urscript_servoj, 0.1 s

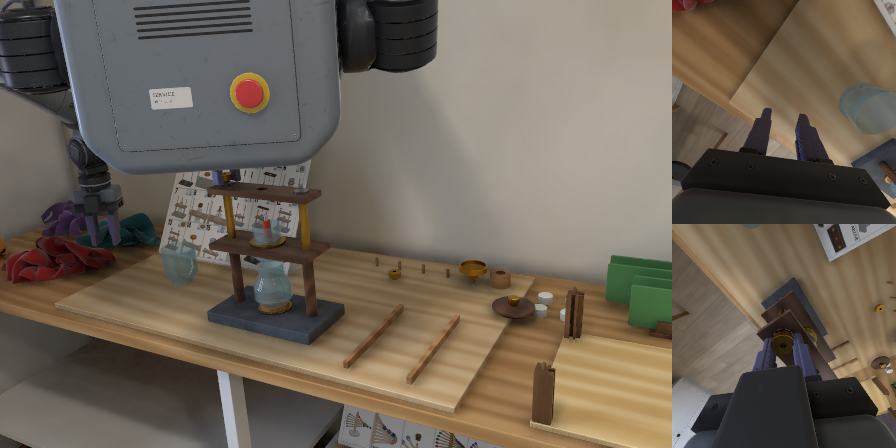R joints 107 -2 -104 104 -72 13 161, 353 75 310, 0 0 -100, 58 -81 0, 27. L joints 94 50 -126 84 -57 6 -54, 500 400 143, -1 0 -100, 2 -100 0, 35. Torso joints 590. Base. Camera -848 -170 611, 94 3 -33, 1 -100 -7
servoj([1.8690, -0.0422, -1.8131, 1.8204, -1.2521, 0.2265, 2.8094]) # right
rq_move(181) # right
servoj([1.6385, 0.8777, -2.2058, 1.4733, -1.0001, 0.0966, -0.9459]) # left
rq_move(159) # left
set_torso([0.590])
set_base([0.000, 0.000, 0.0000])

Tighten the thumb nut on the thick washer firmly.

servoj([1.8692, -0.0426, -1.8132, 1.8203, -1.2522, 0.2266, 2.8082]) # right
rq_move(141) # right
set_base([0.000, 0.000, 0.0001])
